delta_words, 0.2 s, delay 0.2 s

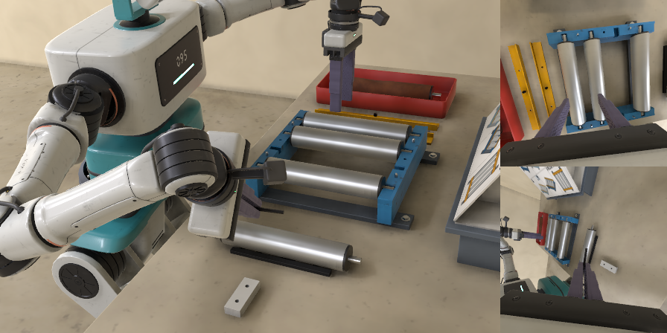R -39 520 760, 22 71 67, -22 71 -67, 5. L 160 614 1301, -5 99 -9, -43 -11 -90, 70. Base. Camera 755, -4 51 86, 100 8 0

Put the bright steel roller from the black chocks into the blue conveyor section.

R right 0 tipaway 0 close 4 L left 49 up 2 near 94 tipnear 2 tipleft 1 B500500500
